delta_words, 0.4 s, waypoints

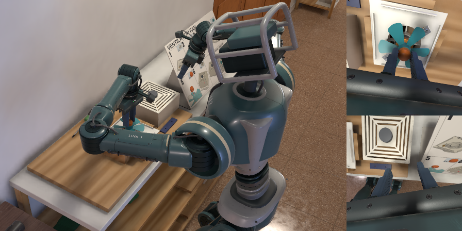R 97 1004 1504, -34 93 9, 25 0 97, 52. L -100 1081 1275, 0 100 0, -56 0 -83, 26. Base. Camera 1220, 4 63 77, 100 -6 0

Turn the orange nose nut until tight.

R right 0 L down 1 away 1 cw 55 close 4 B500500500
